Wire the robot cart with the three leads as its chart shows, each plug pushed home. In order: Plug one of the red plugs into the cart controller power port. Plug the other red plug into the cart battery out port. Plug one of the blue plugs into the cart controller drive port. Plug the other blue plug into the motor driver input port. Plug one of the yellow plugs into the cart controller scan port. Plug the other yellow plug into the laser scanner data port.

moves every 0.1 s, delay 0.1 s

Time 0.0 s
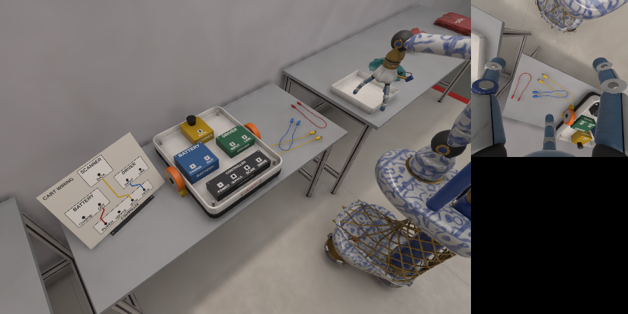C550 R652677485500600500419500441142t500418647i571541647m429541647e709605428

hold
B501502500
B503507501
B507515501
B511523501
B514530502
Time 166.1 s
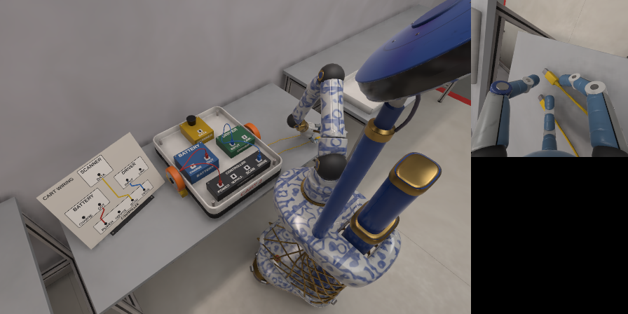C550 R611761507564571530436570470038t500473647i523513647m477513647e590640466

R506510503
R502510501
R500507500
R499505500
hold
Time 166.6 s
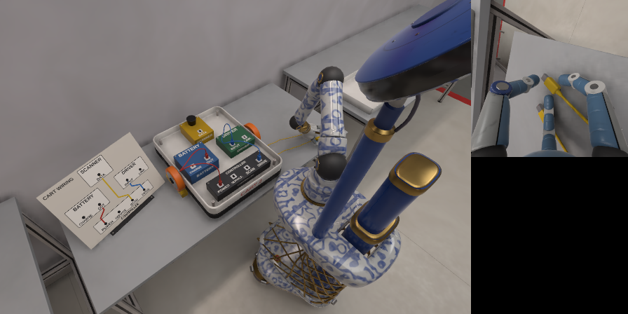C550 R615766509564571529436571470036t500473647i523511646m477511646e591644469

Ri500504501m499504501
Rm499505502
Ri500506502m498506502
Ri500507502m498507502
Rm498508502
Ri500508502m498508502
R500502500i501508502m498509502
Ri501509502
Rm497509502
R499505499t500503500i497504501m501504501
Rt500506500i495500501m504500501
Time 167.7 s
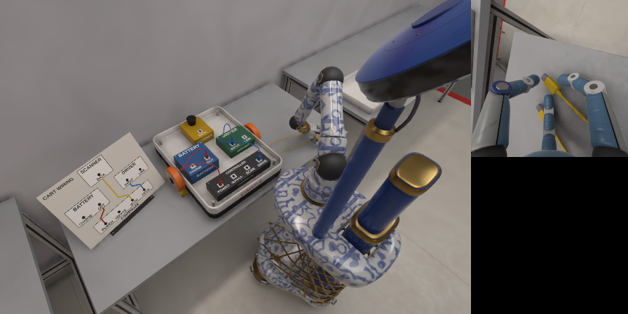C550 R615766509564571530436571470036t500473647i523511646m477511646e591644469

Ri495500501
Rt500506500i495500501m505501501
Rt500506500i495500501m505501501
Rt500505500i495500501m505501501
Rt500506500i495500500m505501500
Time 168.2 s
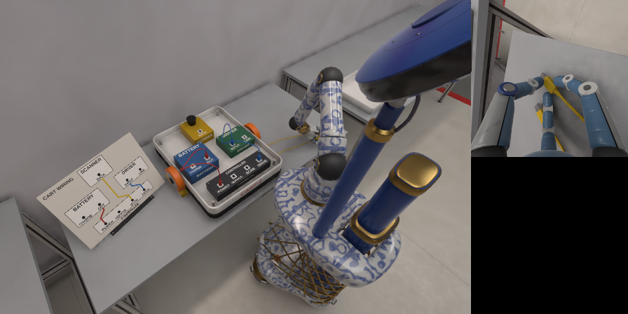C550 R614767509564571530436571470020t500482647i516506647m483506646e591645469

Rt500505500i494500500m505500500
Rt500505500i499502500m501503500
Rt500506500
Rt500506500
Rt500502500i498502500m502502500
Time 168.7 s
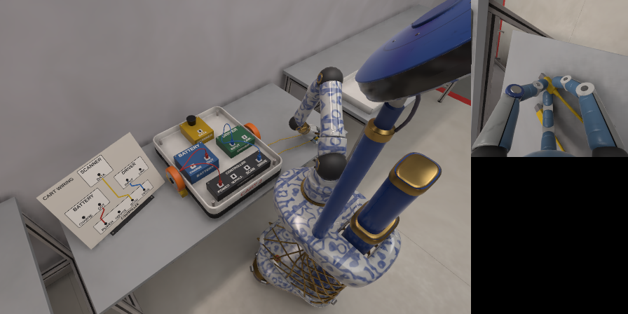C550 R614767509564571530436571470012t500490647i514505647m484506646e591645469

Rt500503497i493499497m506499498
Rt500506496i488496495m511497496
Rt500508495i486495493m513495494
R500501500m513496494
hold
Rt500506497
hold
Rt500507496i485495492m515495493
R500500500t500512493i479491487m521492488
R500498500t500513493i478491487
R499494499500501501500m522492488
R498489499501502501500t500510495m522492487e504491494
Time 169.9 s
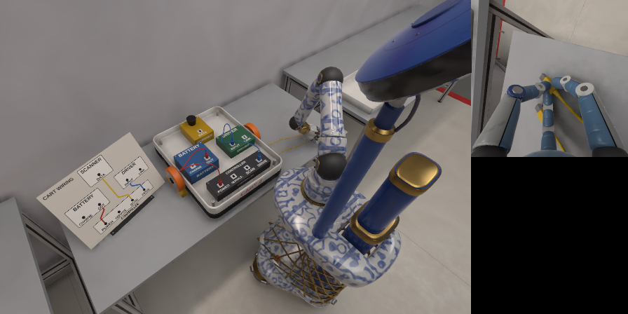C550 R615766509564571529436570470007t500495644i513505646m486505646e591645469

R494481498505505502500t500508495i477491486
R489473496509509504500
R482465493513514507500
R477459491517518510500
R473455490521522512500t500507496m523492486
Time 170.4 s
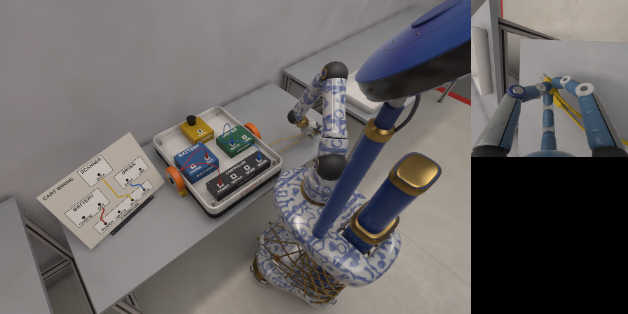C550 R608753507563572530427567492006t500495644i513505646m486505646e590635462

R470454488523525513500
R469455488522526513500e493471465
R469458488521525513500i476492485
R467460486521526513500
R464462482522527514500
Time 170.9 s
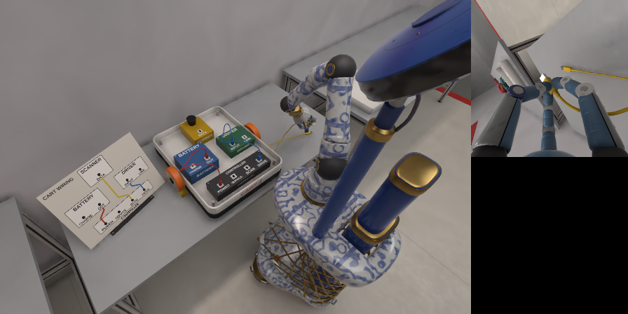C550 R593729500559574533423540549006t500495644i513505646m486505646e586618443

R461465479523528515500
R459468476523528515500t500506497i476493486m524493486
R457470474522528515500
R456471474522528516500
R458473475521528516500
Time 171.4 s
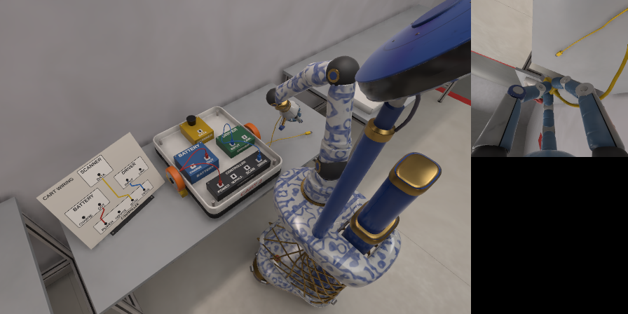C550 R571711488555576535454492589007t500495644i513505646m486506646e580610425

R459474475520527515500
R459477473519526514500
R458479471519526514500i475494486m524494486
R458484468518525514500
R458490465516523513500t500505497
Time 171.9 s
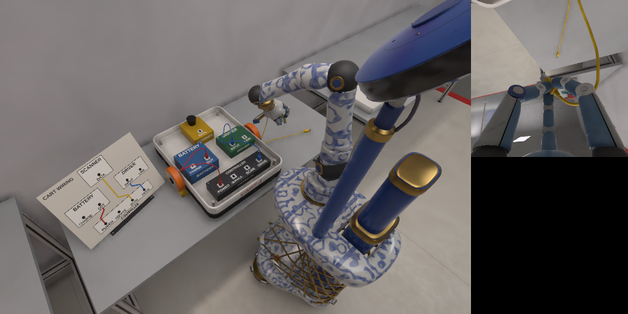C550 R549699473551577537506453588007t500495644i513505646m486506646e576607414

R459497462514520512500t500505498i475494485
R460502460512518511500e484505510
R461505459511517510500e481507513
R462507461510515509500
R464512462509514508500t500504498
